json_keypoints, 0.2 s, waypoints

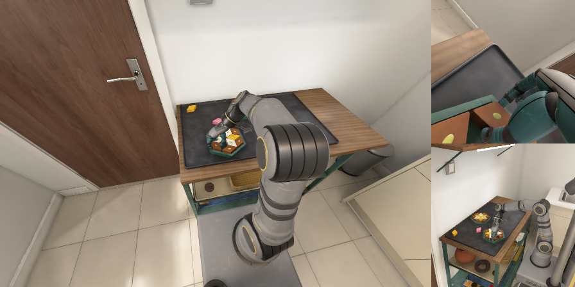R 404 67 36, 0 1 -100, -4 100 1, 20, tips 13 17 105, 13 63 106, 5 37 56. Base. Camera 15 144 528, 62 -12 -77, -19 -98 0
{"arm": {"points": [404.6, 66.6, 156.2, 405.3, 47.3, 36.0, 403.6, 87.5, 36.3], "thumb": [12.8, 17.0, 104.9], "index": [12.6, 62.8, 105.6], "middle": [5.2, 36.8, 56.0]}, "base": [0.0, 0.0, 0.000]}

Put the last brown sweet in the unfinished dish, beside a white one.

{"arm": {"points": [404.3, 67.8, 165.0, 405.7, 41.6, 45.1, 403.4, 92.9, 44.8], "thumb": [12.8, 6.9, 104.9], "index": [12.6, 71.9, 105.6], "middle": [5.2, 36.8, 59.0]}, "base": [0.0, 0.8, 0.000]}
